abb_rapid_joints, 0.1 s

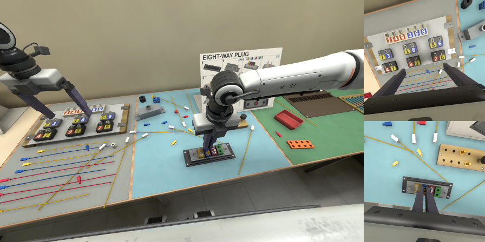R joints 102 38 -107 121 -87 77 77, 367 -129 67, 0 0 -100, 8 -100 0, 7. L joints 120 54 -124 82 108 -84 22, 510 390 147, 0 0 -100, 0 -100 0, 128. Torso joints 283. Base. Head -6 50. Camera 147 -8 485, 64 -6 -76, -10 -100 0
T_ROB_R: MoveAbsJ [101.8,37.6,-107.0,120.7,-86.8,77.1,76.7], vmax, fine, tool0;
T_ROB_R: g_MoveTo 7.2;
T_ROB_L: MoveAbsJ [119.7,54.0,-124.0,81.7,108.2,-83.7,21.6], vmax, fine, tool0;
T_ROB_L: g_MoveTo 128.0;
Set_torso [282.6];
Set_base [0.0,0.0,0.0];
Set_head [-5.7,49.8];

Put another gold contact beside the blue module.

T_ROB_R: MoveAbsJ [100.4,37.4,-107.8,120.5,-88.6,76.1,77.0], vmax, fine, tool0;
T_ROB_R: g_MoveTo 0.2;
T_ROB_L: MoveAbsJ [119.7,53.9,-124.0,81.6,108.2,-83.7,21.5], vmax, fine, tool0;
Set_head [-5.6,49.8];
